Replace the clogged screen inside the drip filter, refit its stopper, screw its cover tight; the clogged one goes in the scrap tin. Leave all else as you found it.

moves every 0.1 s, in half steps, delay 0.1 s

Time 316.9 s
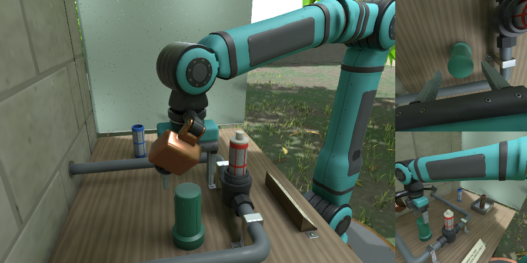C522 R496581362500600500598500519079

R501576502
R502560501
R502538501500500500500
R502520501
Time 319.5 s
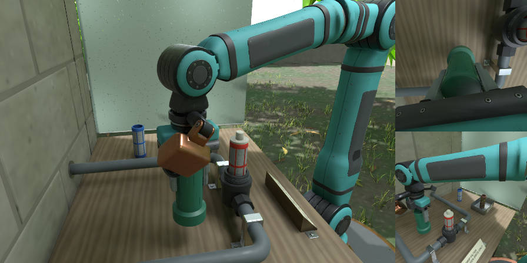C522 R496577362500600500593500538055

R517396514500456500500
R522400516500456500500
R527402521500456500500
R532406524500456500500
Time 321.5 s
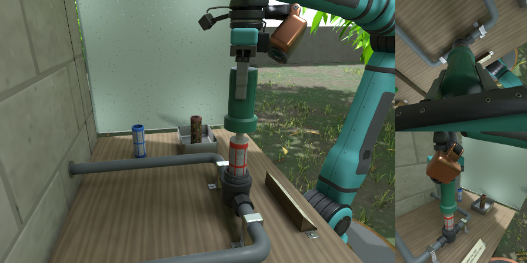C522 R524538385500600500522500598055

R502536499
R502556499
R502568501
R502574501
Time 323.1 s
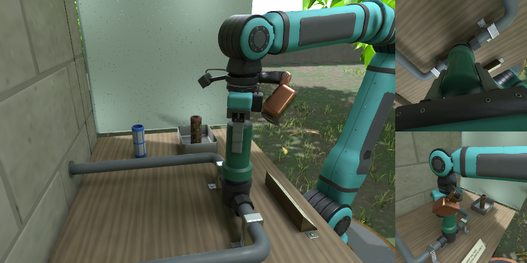C522 R524568385500600500522500598055

R504500501500578500500
R504500501500612500500
R504500499500624500500
R504500499500630500500
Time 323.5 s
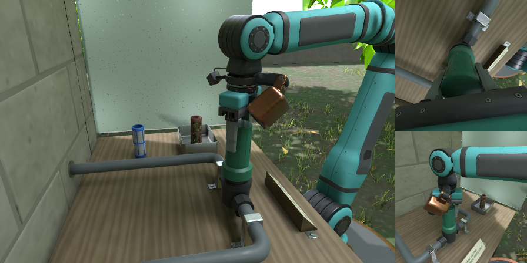C522 R524568385500600500565500576055

R504500499500632500500
R504500499500634500500
R502500499500634500500
R502500499500634500500
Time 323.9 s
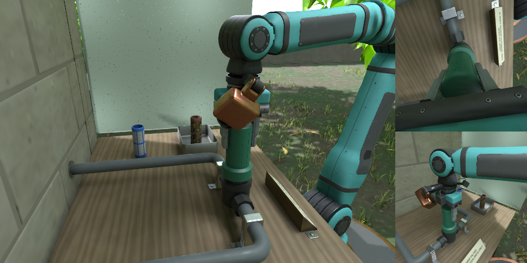C522 R524568385500600500600500503055

R502500499500632500500
R502500499500632500500
R502500499500632500500
R502500499500634500500
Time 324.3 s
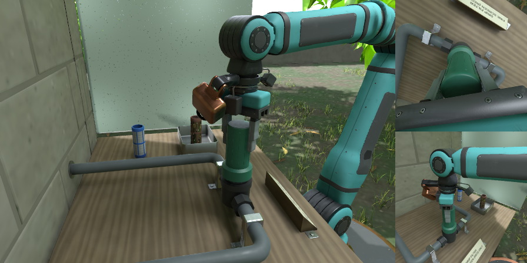C522 R524568385500600500570500428055

R502500499500634500500
R500500500500634500500
R500500500500632500500
R500500500500632500500
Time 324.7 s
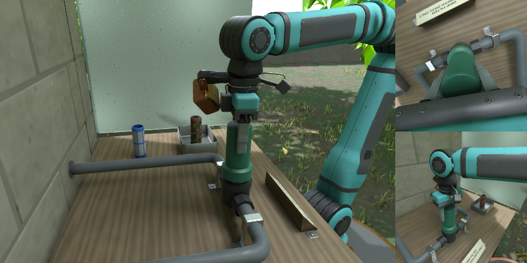C522 R524568385500600500493500400055

R501500502500632500500
R501500502500634500500
R501498502500634500500
R501498502500632500500
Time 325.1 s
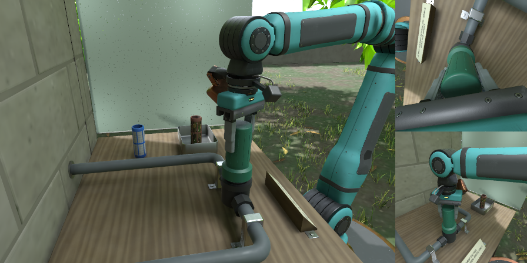C522 R524568384500600500421500438055

R501498502500630500500
R502498501500626500500
R502498501500612500500
R502498501500574500500
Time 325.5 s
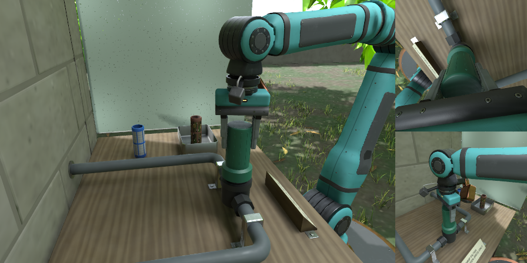C522 R524569384500600500401500514055

R503498503500536500500
hold
hold
hold
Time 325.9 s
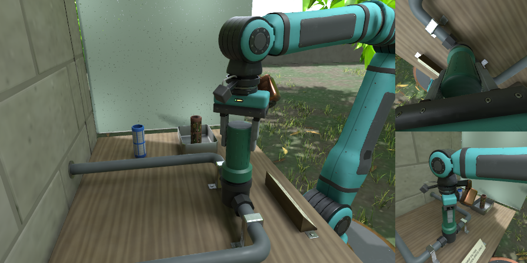C522 R524569384500600500407500537055

R502498501500500500514
hold
hold
hold
R501498502500478500500
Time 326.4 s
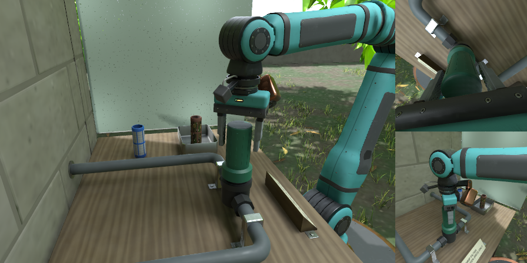C522 R524569385500600500407500537069

R502498501500442500500
R502498501500404500500
R502498501500382500500
R502498501500372500500
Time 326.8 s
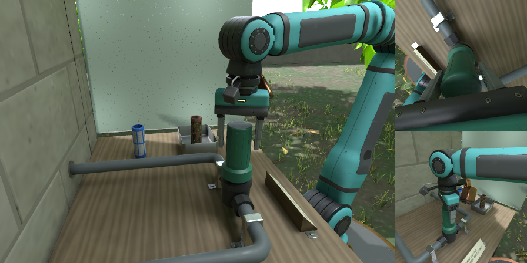C522 R524569385500600500400500508069

R502498499500370500500
R502498499500370500500
R502498501500368500500
R502496501498368501500
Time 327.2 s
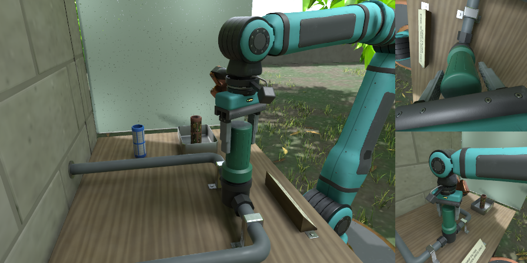C522 R524569384501600500426501433069

R502496501498368501500
R502498501499370502500
R501498502501368502500
R502498501500368500500
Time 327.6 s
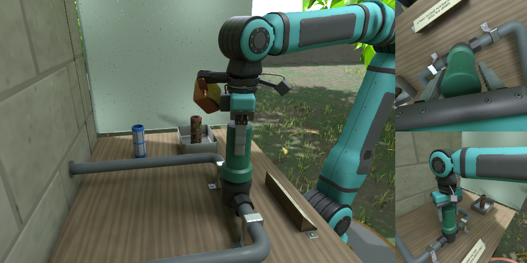C522 R524569385500600500500500400069

R502498499500368500500
R502498499500370500500
R502498501498370501500
R501498502500368500500
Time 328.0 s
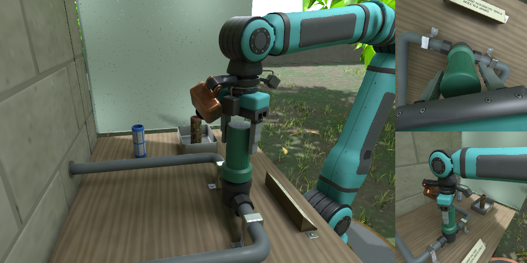C522 R524569384500600500574500433069

R501498502500368500500
R502498499500368500500
R502498501499370498500
R502498501499370498500
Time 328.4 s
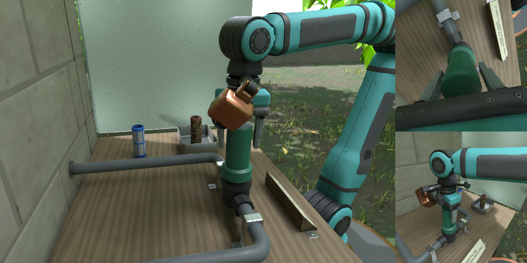C522 R524569385500600500599500510069

R501498502500368500500
R502496499500372500500
R502496501500380500500
R502498499500408500500
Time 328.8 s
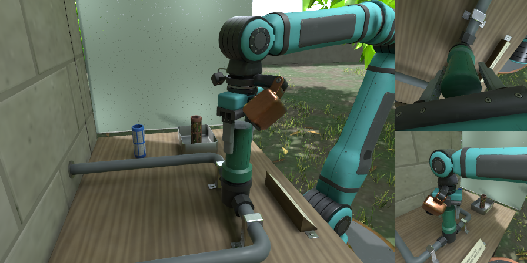C522 R524568385500600500560500580069

R502498501500448500500
R502498501500480500500
hold
R502498499500500500460
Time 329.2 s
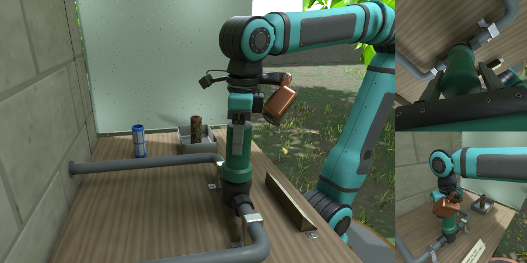C522 R524568385500600500522500598069

R502498499500502500460
R502498501500500500460
R502498501500500500490
R502498501500522500490
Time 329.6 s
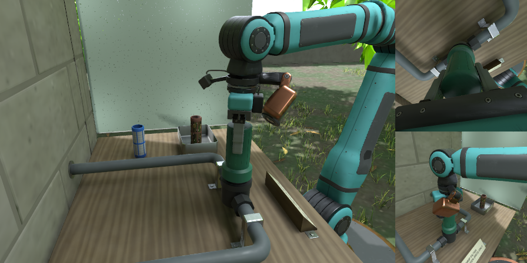C522 R524568385500600500522500598055

R502498501500558500490
R502498501500594500500
R502498501500616500500
R502500501500628500500
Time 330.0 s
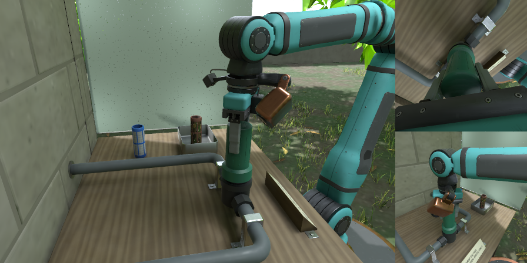C522 R524568384500600500550500587055

R502498501500632500500
R502498501500632500500
R502498501500632500500
R502500501500630500500
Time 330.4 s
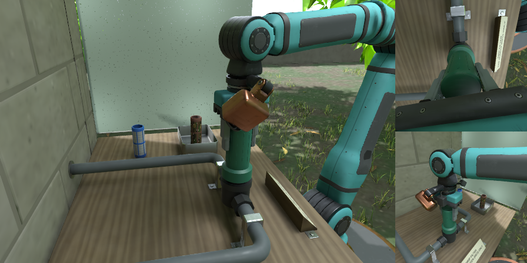C522 R524569384500600500597500523055

R502500501500630500500
R502500501500632500500
R502498501500632500500
R502498501500632500500
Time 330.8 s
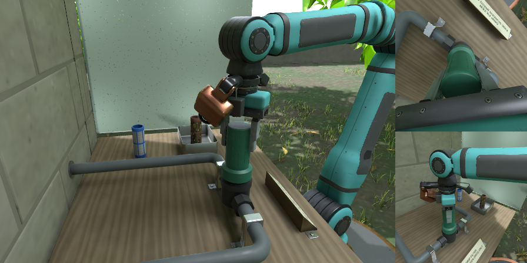C522 R524569384500600500583500444055

R502500501500632500500
R502498501500632500500
R502498501500632500500
R502498501500630500500
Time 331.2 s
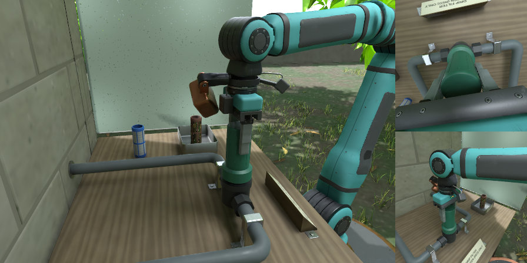C522 R524569385500600500513500401055

R502498501500630500500
R502498501500632500500
R502500501500632500500
R502500501500632500500
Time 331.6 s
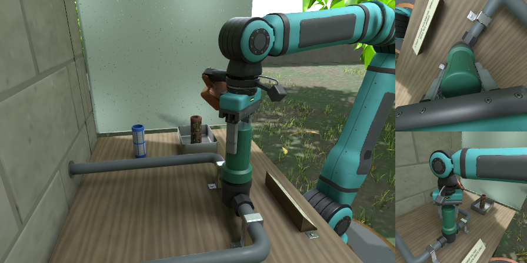C522 R524569385500600500436500423055

R502500499500632500500
R502500499500628500500
R502498499500620500500
R502498499500592500500
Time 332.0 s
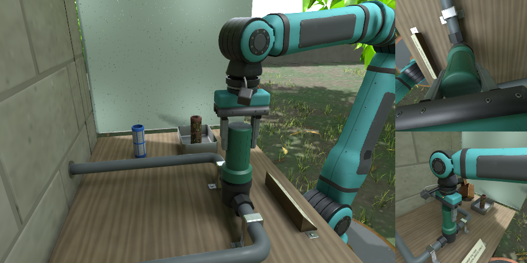C522 R524569385500600500400500496055

R502498499500552500500
hold
R502498499500504500500
hold
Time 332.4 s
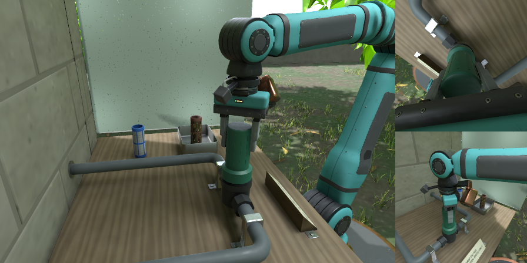C522 R524569385500600500407500537055

hold
R502498499500498500514
hold
hold
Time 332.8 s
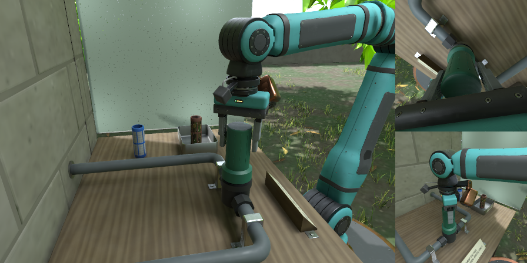C522 R524569385500600500407500537070

R502498501500500500500
R502498501500480500500
R502498501500442500500
R502498501500406500500
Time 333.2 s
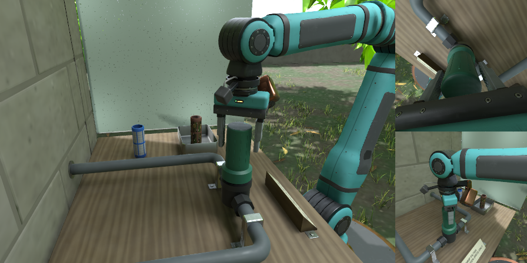C522 R524569384500600500405500530069

R502498501500382500500
R502498501500372500500
R502498501500370500500
R502498499500368500500
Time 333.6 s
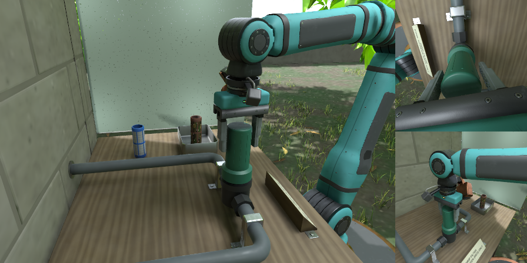C522 R524569385501600500409501458069

R502498499498368501500
R502498501498368501500
R502498501499370502500
R502498501501370502500
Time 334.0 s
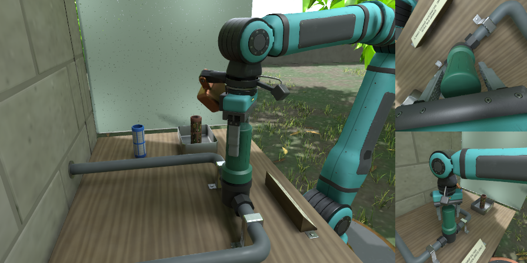C522 R524569385501600500470500405069

R501498502501368502500
R501498502500368500500
R502498501500368500500
R502498499500370500500
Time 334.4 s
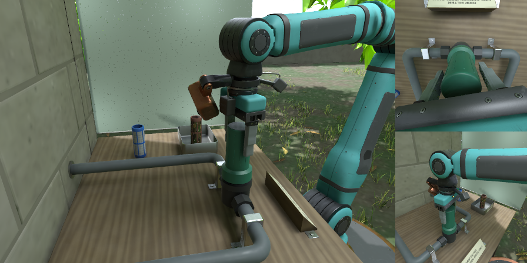C522 R524569385500600500550500414069

R502498499500370500500
R502498501500368500500
R502498501499368498500
R502498501499368498500
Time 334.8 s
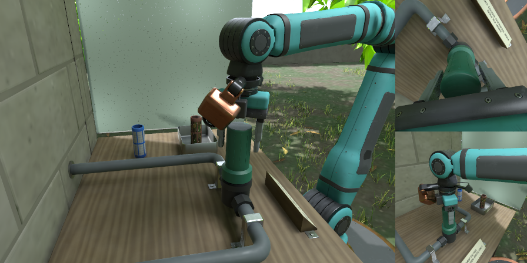C522 R524569384500600500598500479069

R500498500499368498500
R501498502498368501500
R502498501498370501500
R502498501500374500500
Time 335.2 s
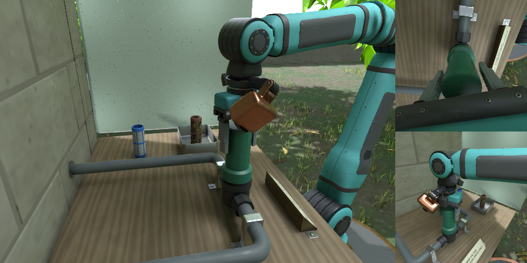C522 R524569385500600500581500559069

R502498499500380500500
R502498499500406500500
R502498501500448500500
hold
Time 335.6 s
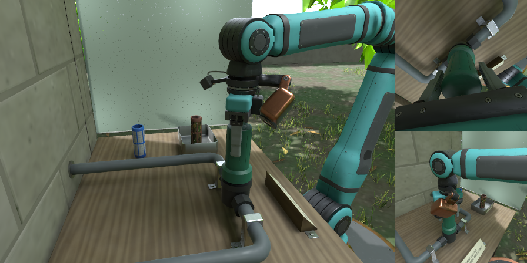C522 R524569384500600500526500597069

hold
R502498501500500500460
R502498501500500500460
R502498501500500500460
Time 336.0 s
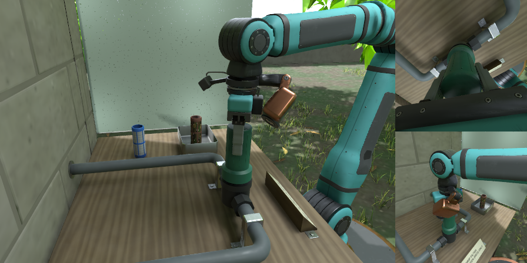C522 R524569385500600500522500598055

R502498501500500500490
R502498501500520500490
R502498501500558500490
R502498501500594500500
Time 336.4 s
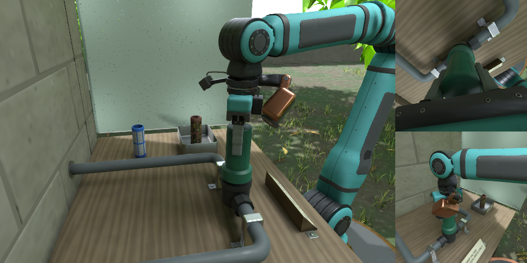C522 R524569385500600500529500596055

R502498501500618500500
R502498501500628500500
R502498501500632500500
R502498501500632500500
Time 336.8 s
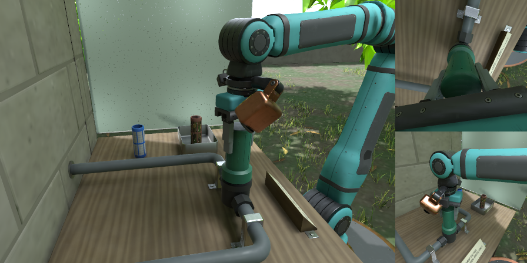C522 R524569384500600500585500552055

R502498501500632500500
R502498501500632500500
R502498501500632500500
R502498501500632500500
